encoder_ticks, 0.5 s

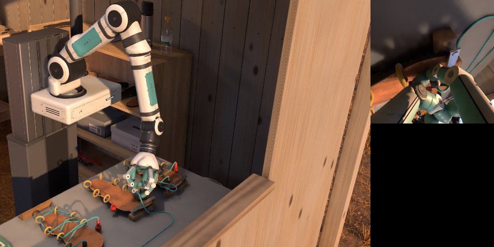R joints -3 42 125 -91 38 159, 515 -129 53, 23 -60 -77, 26 -72 64, 37, tips 0 26 109, 7 -10 146, 16 22 108, -16 22 108, -6 -11 146. Torso joints 765. Base. Camera 1293 -1227 975, -44 79 -43, 86 51 7
2015,2521,3467,1011,2476,3859,37,0,26,109,7,-10,146,16,22,108,-16,22,108,-6,-11,146,765,0,0,2048

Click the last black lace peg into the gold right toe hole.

2017,2520,3470,1007,2475,3861,37,0,26,109,6,-2,145,16,21,108,-16,21,108,-5,-2,145,766,0,0,2048
